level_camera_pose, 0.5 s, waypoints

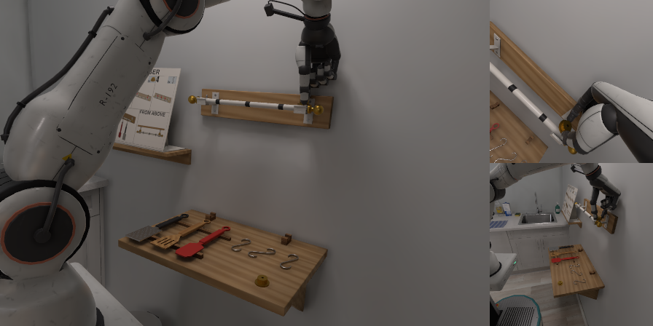R 172 -14 918, 1 100 0, 34 0 94, 13, tips 20 40 177, 23 85 178, 9 63 99, -14 58 89, -31 58 80. Base. Camera 448, 1 20 98, 100 -7 0
R543496480501600500534500594013t500500500i500500500m500500500r500500500l500500500 B500500500

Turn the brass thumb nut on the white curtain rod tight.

R543496480501600500534500594004t481507500i519494500m500500499
